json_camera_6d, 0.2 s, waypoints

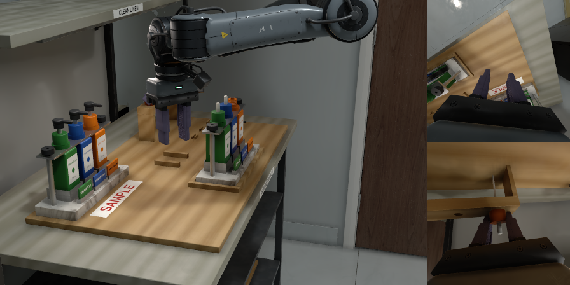R -192 -135 1667, -71 66 26, -3 34 -94, 32. L -82 -14 1154, 1 94 34, -82 20 -53, 37. Base. Camera 580, 0 -94 -34
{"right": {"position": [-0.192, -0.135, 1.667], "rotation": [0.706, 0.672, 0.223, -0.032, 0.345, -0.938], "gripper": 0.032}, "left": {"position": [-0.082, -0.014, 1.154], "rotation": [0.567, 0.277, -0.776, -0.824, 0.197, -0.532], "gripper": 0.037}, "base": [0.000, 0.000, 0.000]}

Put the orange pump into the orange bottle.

{"right": {"position": [-0.192, -0.137, 1.666], "rotation": [0.711, 0.669, 0.215, -0.032, 0.336, -0.941], "gripper": 0.000}, "left": {"position": [-0.082, -0.015, 1.155], "rotation": [0.567, 0.276, -0.776, -0.824, 0.197, -0.532], "gripper": 0.037}, "base": [0.000, 0.000, 0.000]}
